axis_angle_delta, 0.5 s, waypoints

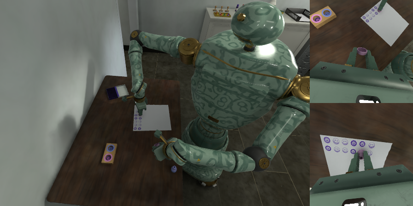R 295 -401 28, 1 0 -100, -54 -84 0, 14. L 459 -155 110, -21 -58 -78, -94 34 0, 26. Base. Camera 778 32 816, -56 -38 -73, -58 81 3

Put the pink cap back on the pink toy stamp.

right position: 1.5 1.9 4.6; rotation: 0.75 -0.29 0.59 5.9; gripper: 0.0
left position: 0.1 -0.1 0.0; gripper: 0.0
base: 0.0 0.0 0.0
